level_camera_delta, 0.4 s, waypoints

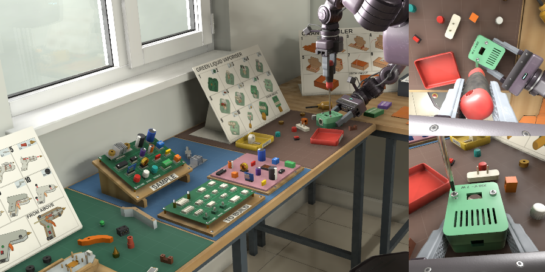R 441 721 1982, -81 45 -38, -42 1 91, 66. L 418 522 1950, 1 100 0, 68 0 73, 33. Base. Camera 1478, -2 36 93, 100 6 0

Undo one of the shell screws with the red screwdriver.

R500500500500500500490 L504499503501602499490 B500500500
